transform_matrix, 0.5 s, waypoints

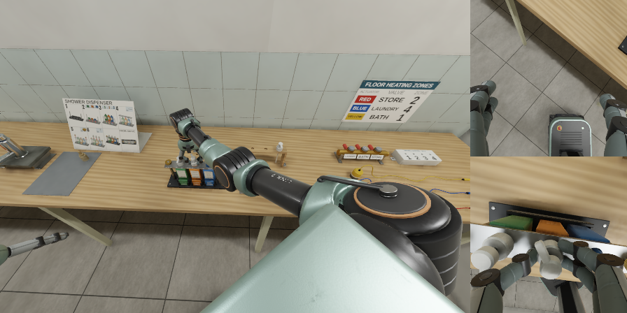R 673 -200 977, 0 -1 -100, -43 -90 1, 22, tips 0 -20 145, 12 19 146, -12 19 147. L 501 302 1124, 42 -6 -91, -2 -100 5, 126, tips 0 75 145, 12 -74 147, -12 -74 147. Base. Head -35 47. Camera 119 -45 1595, 55 -39 -73, -58 -82 0
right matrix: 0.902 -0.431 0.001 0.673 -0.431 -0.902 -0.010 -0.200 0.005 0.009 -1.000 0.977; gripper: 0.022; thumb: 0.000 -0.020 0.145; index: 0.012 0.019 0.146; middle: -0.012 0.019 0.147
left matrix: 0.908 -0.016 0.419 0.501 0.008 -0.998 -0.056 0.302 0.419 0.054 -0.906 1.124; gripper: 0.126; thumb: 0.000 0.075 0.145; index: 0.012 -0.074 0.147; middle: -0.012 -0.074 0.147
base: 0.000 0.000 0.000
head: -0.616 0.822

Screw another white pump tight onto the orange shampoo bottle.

right matrix: 0.275 -0.961 -0.005 0.674 -0.961 -0.275 -0.005 -0.200 0.004 0.006 -1.000 0.977; gripper: 0.007; thumb: 0.000 0.001 0.136; index: 0.012 0.004 0.141; middle: -0.012 0.002 0.141
left matrix: 0.908 -0.016 0.418 0.501 0.007 -0.998 -0.055 0.302 0.418 0.053 -0.907 1.123
